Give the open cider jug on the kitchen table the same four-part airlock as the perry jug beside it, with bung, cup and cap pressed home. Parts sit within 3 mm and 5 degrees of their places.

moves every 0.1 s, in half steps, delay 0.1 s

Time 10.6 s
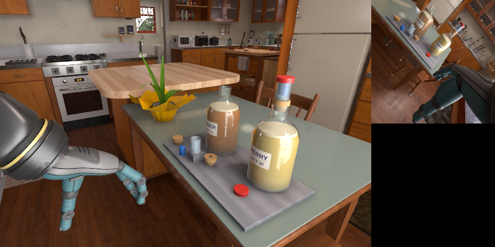C523 R469554308500600500585500553081t513490603i518589604m503590605e384477323

hold
B504500500
B514501500
B528503500
B542505500
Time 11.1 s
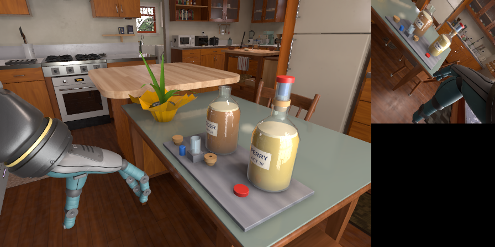C523 R471554309500600500585500553081t513490603i518589604m503590605e385477324

B553506501
B561507501
R502500501 B566507501
B567507500
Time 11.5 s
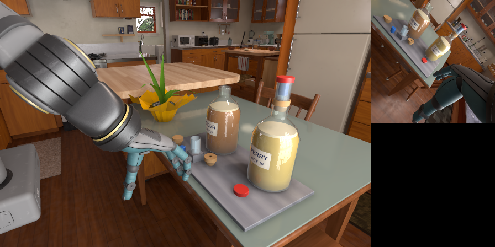C523 R488554323500600500585500553081t513490603i518589604m503590605e401477336

B564507501
B557506501
B548505501
B536504500
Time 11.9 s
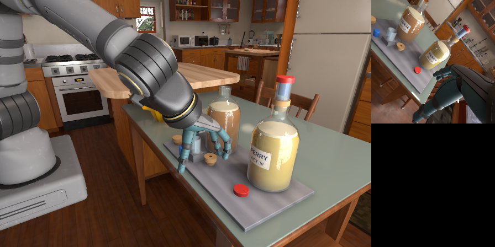C523 R508554339500600500584500554081t513490603i518589604m503590605e421477353

B522503500
hold
hold
hold
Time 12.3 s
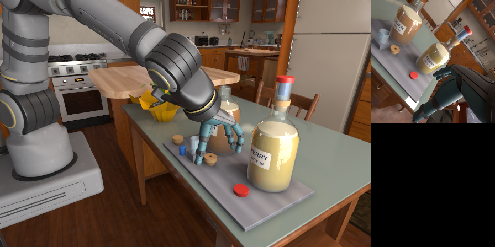C523 R514554344500600500584500554081t513490603i518589604m503590605e429477359

hold
hold
R503500523t500504501i500496501m500496500
R504504547500502500500t500510501i500490501m500490500
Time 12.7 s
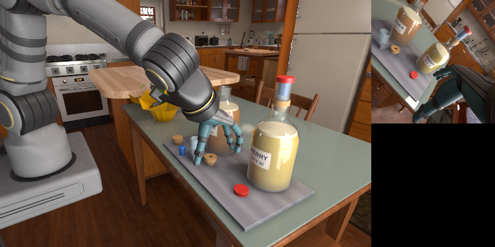C523 R514554344500600500584500554081t513490603i518589604m503589605e428477359

R508522582500506500500t500511501i500488501m500488500
R510540609500510500500t500512500i500489500m500488500
R511560627500512500500t500507501i500497500m500498500
R509570635500514500500t501526498i500484500m500492500
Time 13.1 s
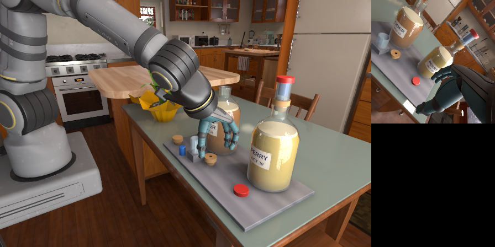C523 R515557355500600500586500551060t513503605i518575606m503576605e428476361

R510576639500514500500t500502500i500499500m500499500
R510580639500514500500t501522496i500486499m500491499
R510582639500514500500t500490500i500506500m500500499
R511582637500514500500i500505500m500501500
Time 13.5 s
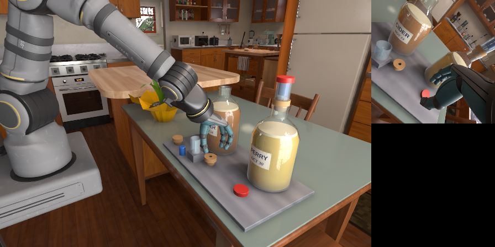C523 R517570378500600500590500544036t513520604i518565606m503570605e432477367

R509580635500514500500
R509578630500512500500
R508566612500510500500
R507552590
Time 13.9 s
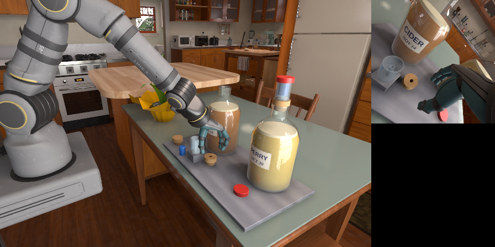C523 R518580395499600500592501538054t513507605i518573606m503573605e437480371

R505532559
hold
hold
hold
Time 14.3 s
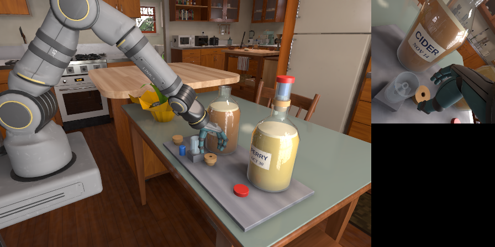C523 R519586404499600500593501536054t513506605i518573606m503573605e442484377

hold
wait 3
R499514497
R498530495
R499542493
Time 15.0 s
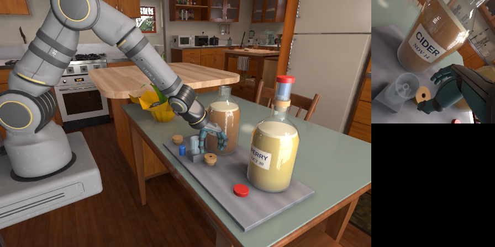C523 R519586404500600500593500537054t513506605i518573606m503573605e443484376

R500542496
R501530498
hold
hold
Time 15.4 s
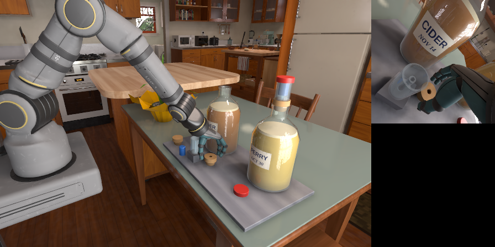C523 R519592404500600500593501537054t513506605i518573606m503573605e447487372

hold
hold
Rt500502500i500499500m500497500
Rt500504500i500497500m500495500
Rt500504500m500495500
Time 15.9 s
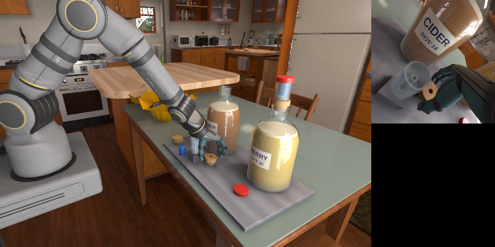C523 R519593404500600500593500537054t513506605i518573606m503573605e448487371

Rt500504500i500497500m500495500
Rt500504500i500497500m500495500
Ri500496500m500495500
Rt500504500i500496500m500495500
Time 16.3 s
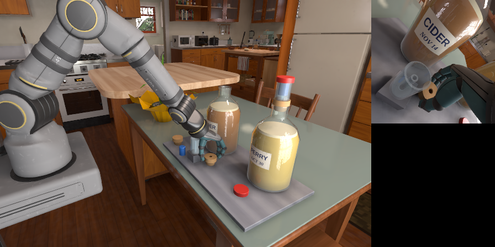C523 R519593404500600500593500537044t513511605i518569606m503566605e448487371

Rt499504500i500495500m500495500
Rt499500500i500494500m500499500
Ri500494500
Rt500502499i500498499m500499499
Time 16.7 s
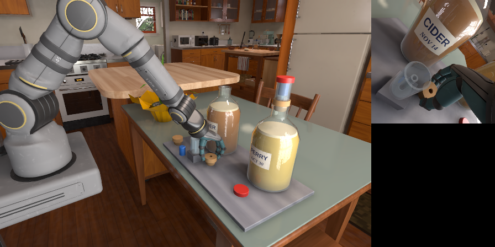C523 R519593404500600500593500537038t513513605i518564606m503563606e448487371

Rt501510499i500496499m500497499
Rt501516497i500493498m500495499
Rt501519497i500489498m500494499
R500496500
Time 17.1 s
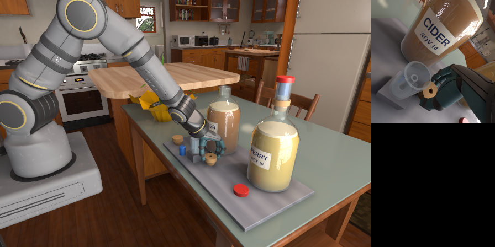C523 R519593404500600500593500537036t513514604i518562605m503562605e448487371

R500478500m500493499
R500452500m500493498
R502416501500498500500i499488497
R501384503
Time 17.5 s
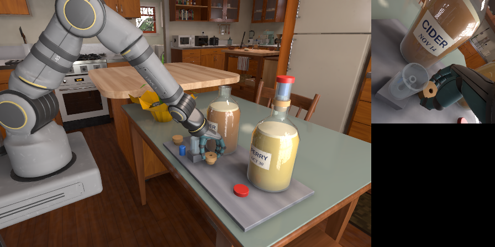C523 R519589404500600500593501537035t513514605i518562605m503562605e444485375

R502362505
R502350510500498500500
R503346512500498500500
R504346515500496500500
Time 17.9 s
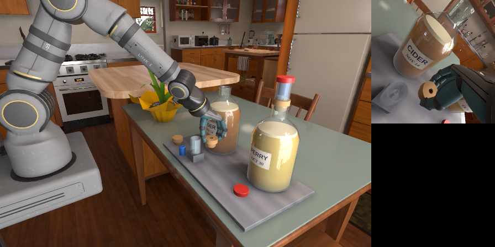C523 R519573404500600500593500538035t512514605i518561605m503561605e434479381

R507346520
R508348527500496500500
R512352538
R514356548500496500500
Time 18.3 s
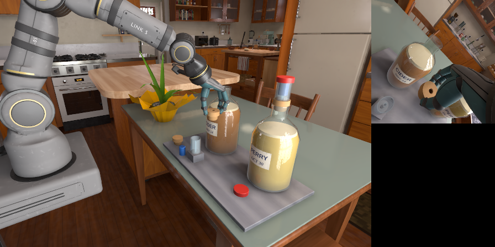C523 R520550407500600500592500540035t512514605i518561605m503561605e425475381

R522366564
R530380578500496500500
R542410594500496500500
R554444602
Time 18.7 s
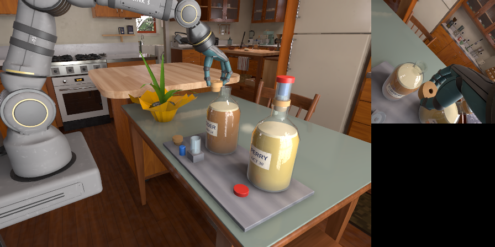C523 R523530416500600500591500541035t512514605i518561605m503561605e425476383

R557480590
R553506569
R539514541
hold
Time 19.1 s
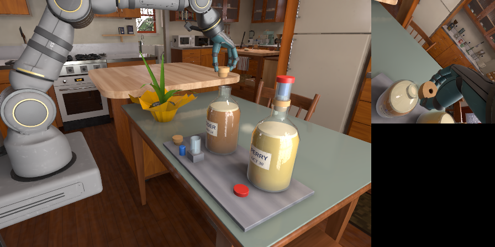C523 R531523429500600500591500543035t512514605i518561605m503561605e434482391

Rt502518496i499490498
hold
hold
hold
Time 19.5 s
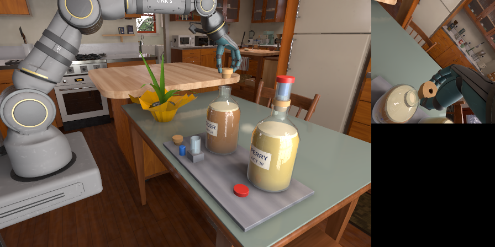C523 R533525432500600500590500543035t513514605i518562605m503561605e437485393

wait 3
R501498498
hold
hold
R498512499498500499500
R497526501496500500500
R495538502
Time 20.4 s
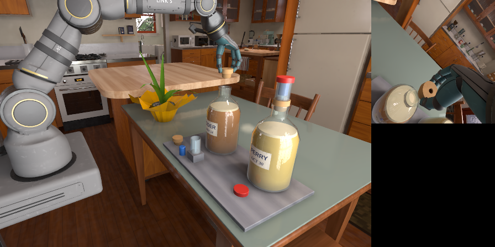C523 R533525431500600500590500543035t513514605i517562605m503561605e437484392

R497542503496500500500
R497538501
R500534500
R500528500
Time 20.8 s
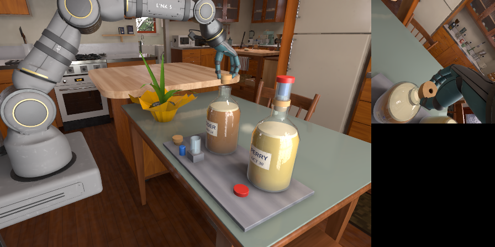C523 R533531432500600498590501543035t513514605i517562605m503561605e436484393

R501526498
R500518500
Rt500517497i500489498m501494498
hold
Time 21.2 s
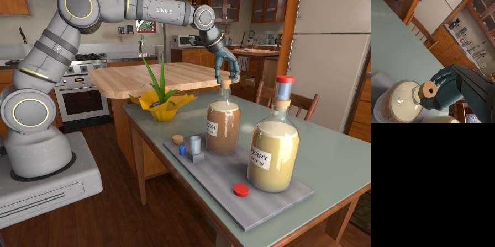C523 R533534432500600498590501543035t513515604i517562605m503561605e436484393

hold
R501494498
R501480498
R501464498
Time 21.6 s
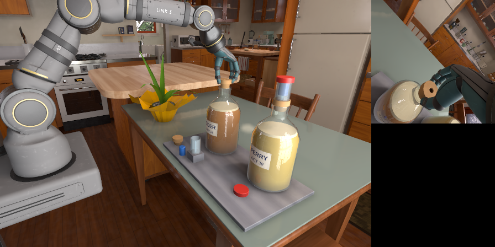C523 R533534432500600498590501543035t513515604i518562605m503562605e436484393

R501452498
R501448498
R500454500
R500466500
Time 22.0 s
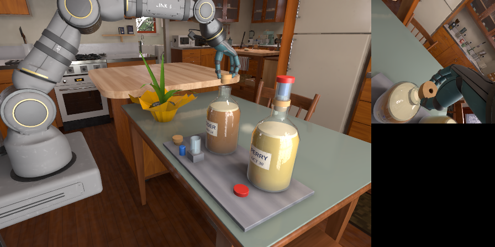C523 R533529432500600497590501543035t512514605i518562605m503562605e436484393

hold
hold
hold
hold
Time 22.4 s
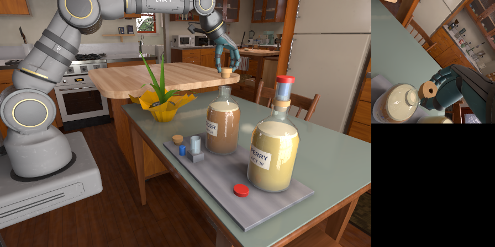C523 R533524432500600497590501543035t512514605i518562605m503562605e437484393

hold
R501514498503500499500
R501530498503500497500
R501542498
R501544498503500497500
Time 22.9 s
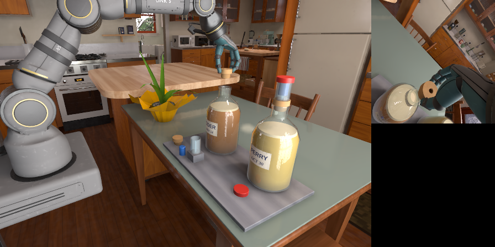C523 R533527432501600498590500543035t512514605i518562605m503562605e436484393

R503540499
R500534500t502517496
R500530500
R500528500
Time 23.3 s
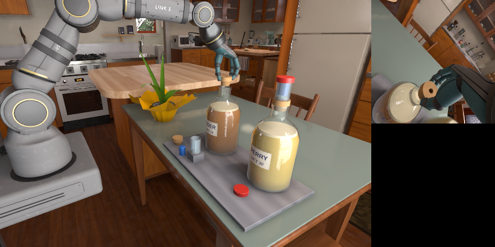C523 R533532432502600499590499543035t512514604i518562605m503562605e436484392

hold
hold
R501504498
hold
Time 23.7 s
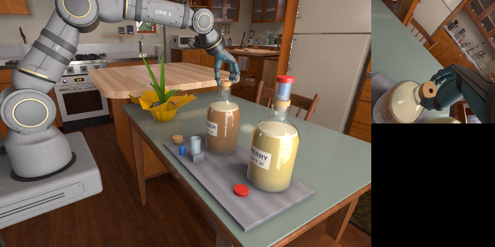C523 R533535432502600500590499543035t513514604i518562605m503562605e436484393

hold
hold
R501508498t503531491i499480494m500488496
R500516500t506546478i499468487m501482493
R500524500t507552470i499464483m501479492
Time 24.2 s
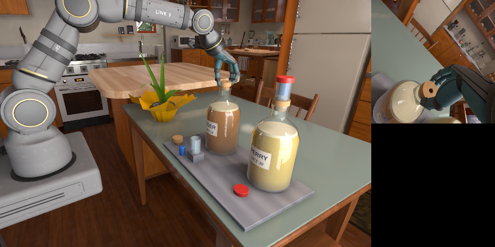C523 R533536432502600500590499543034t513515604i518562605m503561605e436484393

R500528500t508552468i499463482m501478491e501504509
R500532500i500463482
R502538501
R502538501t507552468m500479492
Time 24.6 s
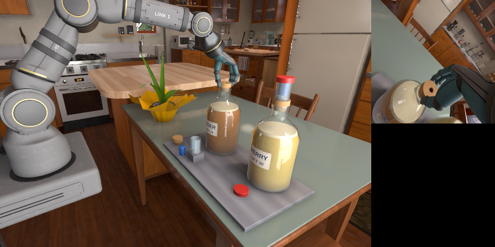C523 R533537432503600500590497543033t513516604i518562605m504561605e436484393

R502538501
hold
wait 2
R503524499
R501512498
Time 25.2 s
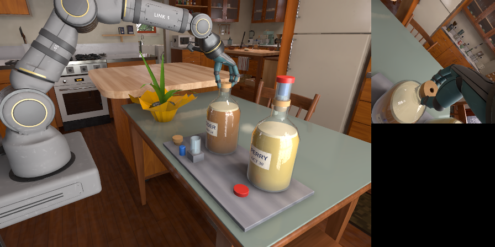C523 R533538432504600501590496543033t512516604i517561605m503561604e436484393

R503502499
R501492498
R501492498
R501492498
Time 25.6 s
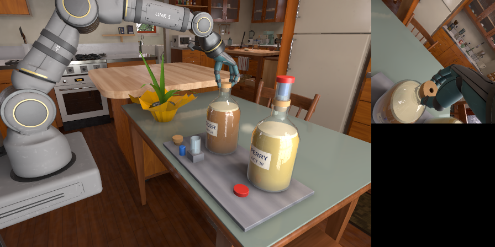C523 R533537432502600500590498543033t512516604i517561605m503561605e436484393

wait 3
R501496498t503531490i500479494m501489497
R501498498t500501500i500499500m500499500
Rt500499500i500501500m500501500
R498496499t500501500i499500500m500500499
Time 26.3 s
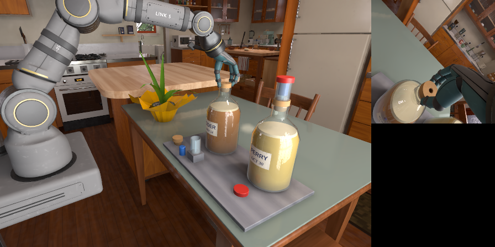C523 R533537432502600500590498543035t513514605i518562606m503561605e435484393

R496480498t500501500i499500500m500500499
R488460493t500500499i500501500m500501500
R463444480t500493499i500507500m500507500
R433444464t500491499i500511499m500512500
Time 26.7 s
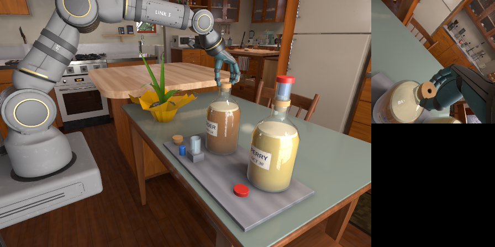C523 R533535432502600500590498543038t513513604i517564606m503563605e435484393

R407470449502502501500t500494500i500508499m501508500
R396504438501504503500t500499501i501502500m501502500
R401546436t500502501i501497500
R412580440498504504500m500498500
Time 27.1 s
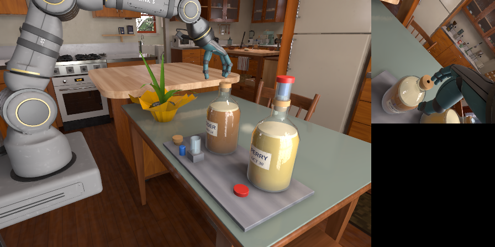C523 R522529426502600500591498542054t512506604i517573605m503572605e424476386

R429606448i500498500
R444622454499504502500
R456632459
R467636464501504503500
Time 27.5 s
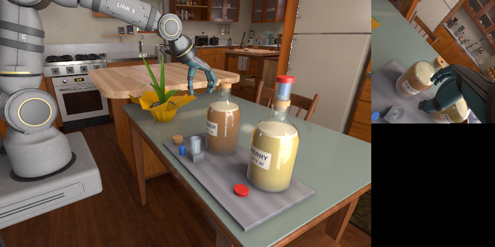C523 R510542418501600500592499540050t512508605i518570605m503571605e416473378

R480638472
R492632479499504502500
R504614486
R512588492
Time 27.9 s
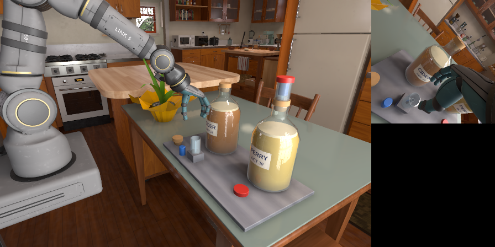C523 R505562413500600501592499539050t512508605i518570605m503570605e419474380

R512556497
hold
hold
hold
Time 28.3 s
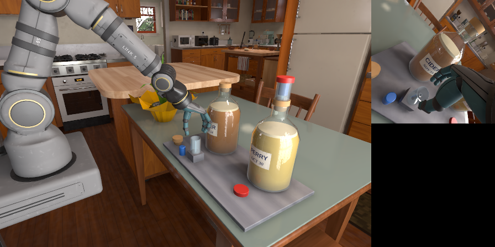C523 R507573412500600500593500538050t512508605i518570605m503570605e426476382

R502500501
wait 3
R500514500
R498528499
R498542499
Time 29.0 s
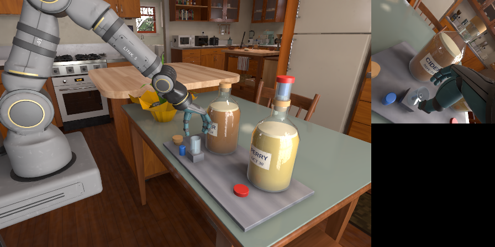C523 R507574412500600500593500538050t512508605i518570605m503570605e428477382

R500546500
R500546500
R500544500
R500532500
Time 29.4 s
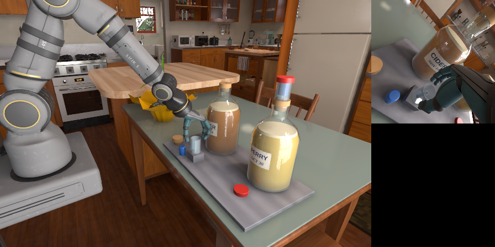C523 R507581412500600500593500538050t512508605i518570605m503570605e433479380

hold
hold
hold
hold
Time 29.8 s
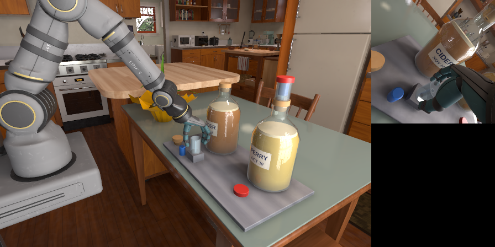C523 R507584412500600500593500538050t512508605i518570605m503570605e435479379

hold
Rt500504500i500495500m500495500
hold
Rt500504500i500495500m500495500
Rt500504500i500495500m500495500
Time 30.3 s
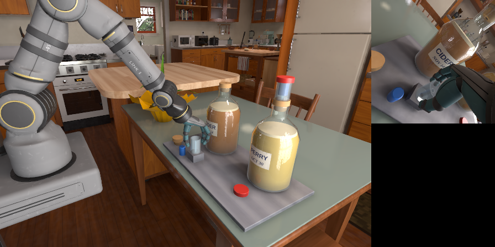C523 R507584413500600500593500538043t513511605i518566605m503566605e435479379

Rt500504500i500495500m500495500
Rt500504500i500495500m500495500
Rt500505500i500495500m500495500
Rt500505500i500495500m500495500
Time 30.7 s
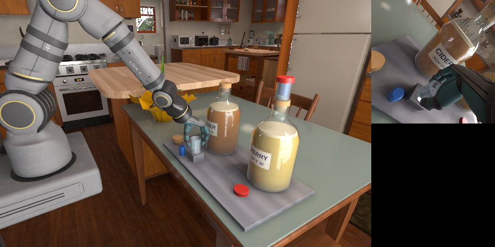C523 R507584413500600500593500538034t513515605i518561605m503561605e435479379

Rt500501500i500499500m500499500
Rt500506499i500497499m500499499
Rt501512498i500494499m500497499
Rt501516497i500492498m500496499
R501490498t501514497m500495499
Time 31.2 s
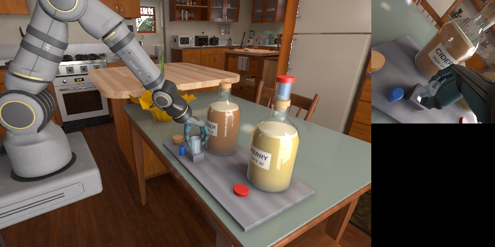C523 R507584413500600500593500538031t513516605i518559605m503560605e435479379

R501470498t501515496i499490497m500493498
R497448497t501515497
R491430496
R486408496t501512498i499493499
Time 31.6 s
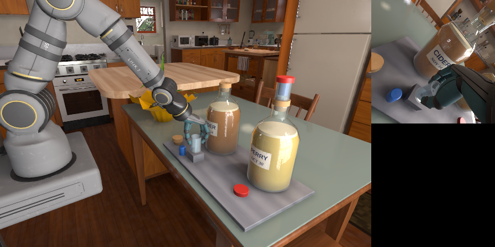C523 R507580412500600500592500538029t513517605i518557605m503560605e430477381

R485386500502498501500t500510498i500495499m501495498
R493366506
R505356513499498502500
R522354520499498502500t500512498i499494499
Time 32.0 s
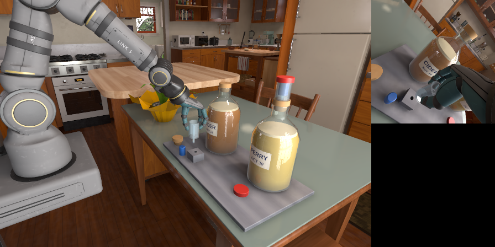C523 R505566413500600501592499539029t513517605i518557605m503560605e421474380

R536354528t500511498
R546356535500498500500
R554358541500496500500
R563364547
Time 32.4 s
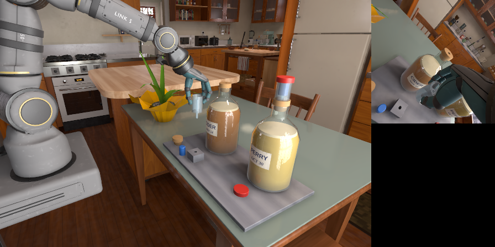C523 R508545416500600500592500540029t513517605i518558605m503560605e416473378

R572370551500496500500
R580382556t500512498m500494499
R589394560500496500500t500514497i500492498
R588418558t501515497
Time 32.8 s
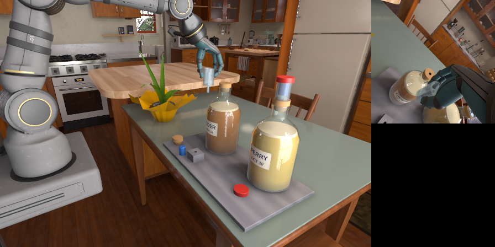C523 R518525423499600500591500541029t513517605i518558605m503560605e422475384

R583450551m501493498
R562476538501498498500i499492498
R538492523
R519496511
